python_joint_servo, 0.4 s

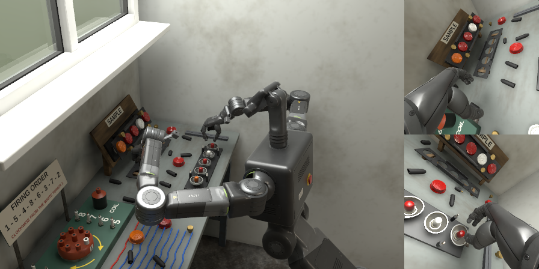R joints 102 81 -93 123 -114 57 -142, 473 -320 76, 6 0 -100, 98 19 6, 24, tips 14 27 124, 24 65 126, 3 67 125, -10 42 57, -22 40 52. L joints 102 44 -78 106 76 -71 33, 539 121 155, 0 0 -100, -87 50 0, 74, tips 15 -2 124, 24 -91 125, 6 -91 125, -10 -40 66, -21 -39 60. Torso joints 190. Base. Camera -294 1261 1132, 39 -77 -51, -88 -47 2
right.servo_j([1.779, 1.415, -1.619, 2.154, -1.983, 0.987, -2.472])
right.gripper.move(0.024)
right.move_thumb(0.014, 0.027, 0.124)
right.move_index(0.024, 0.065, 0.126)
right.move_middle(0.003, 0.067, 0.125)
right.move_ring(-0.010, 0.042, 0.057)
right.move_little(-0.022, 0.040, 0.052)
left.servo_j([1.780, 0.775, -1.363, 1.846, 1.332, -1.248, 0.580])
left.gripper.move(0.074)
left.move_thumb(0.015, -0.002, 0.124)
left.move_index(0.024, -0.091, 0.125)
left.move_middle(0.006, -0.091, 0.125)
left.move_ring(-0.010, -0.040, 0.066)
left.move_little(-0.021, -0.039, 0.060)
torso.move(0.190)
base.move(0.000, 0.000, 0.000)

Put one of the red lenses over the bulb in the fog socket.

right.servo_j([1.765, 1.177, -1.580, 1.795, -1.972, 1.044, -2.430])
right.gripper.move(0.072)
right.move_thumb(0.015, 0.003, 0.124)
right.move_index(0.024, 0.090, 0.126)
right.move_middle(0.006, 0.090, 0.125)
right.move_ring(-0.010, 0.041, 0.066)
right.move_little(-0.022, 0.040, 0.058)
left.servo_j([1.780, 0.776, -1.362, 1.847, 1.332, -1.248, 0.580])
left.gripper.move(0.075)
left.move_index(0.024, -0.092, 0.125)
